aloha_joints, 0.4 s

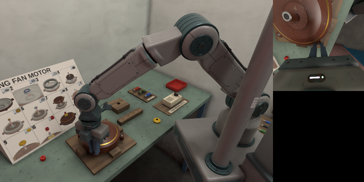R joints -101 45 -16 88 18 51 113, 47 574 66, -5 -2 -100, -58 -81 4, 12. Torso joints 514. Camera -415 515 590, 85 -16 -51, -16 -99 5
[-1.755, 0.780, -0.272, 1.530, 0.308, 0.894, 1.978, 0.11, 0.514]

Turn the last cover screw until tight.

[-1.773, 0.779, -0.267, 1.533, 0.266, 0.873, 1.927, 0.11, 0.514]
